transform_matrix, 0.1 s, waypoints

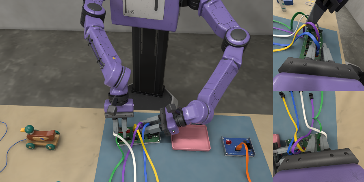R 707 50 855, 41 12 -90, 27 -96 0, 16. L 644 123 829, 23 -88 -41, -97 -25 1, 23. Camera 1124 213 1531, -67 -17 -72, -24 97 -1
right matrix: 0.870 0.273 0.411 0.707 0.246 -0.962 0.119 0.050 0.428 -0.003 -0.904 0.855; gripper: 0.016
left matrix: 0.114 -0.968 0.226 0.644 -0.394 -0.252 -0.884 0.123 0.912 0.011 -0.410 0.829; gripper: 0.023

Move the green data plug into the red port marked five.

right matrix: 0.873 0.268 0.408 0.711 0.242 -0.964 0.114 0.050 0.423 -0.001 -0.906 0.852; gripper: 0.014
left matrix: 0.137 -0.967 0.216 0.644 -0.415 -0.254 -0.874 0.123 0.900 0.030 -0.436 0.813
